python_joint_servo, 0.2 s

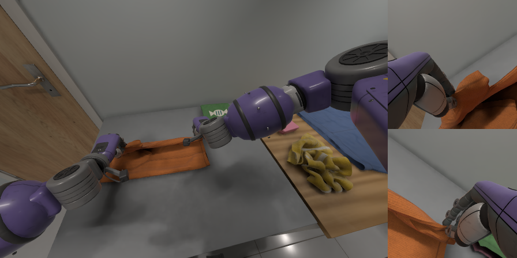R joints 124 37 -126 118 -157 66 -69, 529 -106 848, 19 0 -98, 98 0 19, 0, tips 16 45 121, 25 55 125, 4 54 124, -13 50 122. L joints 66 63 -67 132 -6 -67 82, 498 190 875, 44 0 -90, -90 1 -44, 0, tips 11 -45 122, 17 -57 125, 3 -56 125, -13 -49 121. Torso joints 403. Base. Head -11 47. Camera 174 -16 1283, 67 -14 -73, -20 -98 0
right.servo_j([2.164, 0.638, -2.205, 2.067, -2.737, 1.150, -1.208])
right.gripper.move(0.000)
right.move_thumb(0.016, 0.045, 0.121)
right.move_index(0.025, 0.055, 0.125)
right.move_middle(0.004, 0.054, 0.124)
right.move_ring(-0.013, 0.050, 0.122)
left.servo_j([1.147, 1.094, -1.178, 2.312, -0.101, -1.168, 1.427])
left.gripper.move(0.000)
left.move_thumb(0.011, -0.045, 0.122)
left.move_index(0.017, -0.057, 0.125)
left.move_middle(0.003, -0.056, 0.125)
left.move_ring(-0.013, -0.049, 0.121)
torso.move(0.403)
base.move(0.000, 0.000, 0.000)
head.move(-0.200, 0.821)

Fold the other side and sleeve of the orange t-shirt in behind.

right.servo_j([2.154, 0.638, -2.208, 2.072, -2.751, 1.158, -1.199])
right.move_thumb(0.019, 0.067, 0.110)
right.move_index(0.020, 0.038, 0.117)
right.move_middle(0.005, 0.046, 0.120)
left.servo_j([1.122, 1.105, -1.181, 2.330, -0.128, -1.172, 1.442])
left.move_thumb(0.019, -0.069, 0.109)
left.move_index(0.019, -0.037, 0.117)
left.move_middle(0.005, -0.047, 0.121)
head.move(-0.197, 0.821)
